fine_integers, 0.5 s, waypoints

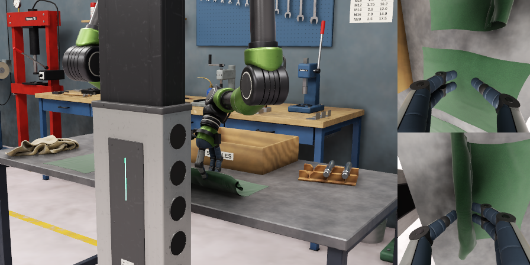R 184 0 60, 4 0 -100, 100 0 4, 22, tips 0 -19 145, 12 21 148, -12 20 148. L 225 222 77, 31 0 -95, -95 0 -31, 25, tips 0 22 145, 12 -20 146, -12 -20 146. Base. Camera -1058 -889 458, 79 59 -17, 60 -80 0
18411,32,5956,21981,21985,479,2209,0,-1870,14453,1151,2065,14787,-1151,2033,14772,22549,22214,7693,-20530,20491,-3302,2529,0,2214,14528,1152,-2040,14629,-1151,-2011,14609,0,0,0

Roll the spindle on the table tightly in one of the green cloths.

18505,40,6272,21908,21960,552,745,0,1192,12802,1151,-777,13555,-1151,-898,13470,22530,22216,7696,-20529,20490,-3305,2514,0,2250,14546,1151,-2053,14623,-1151,-2024,14604,6,-6,-1
